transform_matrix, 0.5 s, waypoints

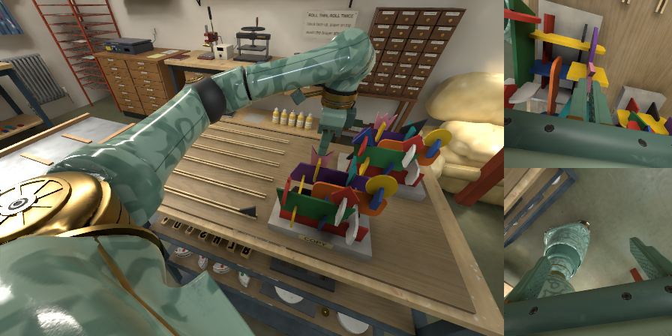R 354 -290 293, 0 0 -100, 0 -100 0, 110. L 532 229 232, 0 0 -100, 90 43 0, 5. Base. Head 46 41. Camera 117 61 524, 52 54 -66, 72 -69 0
right matrix: 1.000 0.000 -0.001 0.354 0.000 -1.000 0.000 -0.290 -0.001 0.000 -1.000 0.293; gripper: 0.110
left matrix: -0.426 0.905 0.001 0.532 0.905 0.426 -0.001 0.229 -0.001 0.001 -1.000 0.232; gripper: 0.005
base: 0.000 0.000 0.000
head: 0.803 0.715

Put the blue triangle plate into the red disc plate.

right matrix: 1.000 0.000 0.000 0.354 0.000 -1.000 0.000 -0.289 0.000 0.000 -1.000 0.293
left matrix: -0.426 0.905 0.001 0.531 0.905 0.426 -0.001 0.229 -0.001 0.000 -1.000 0.233; gripper: 0.026
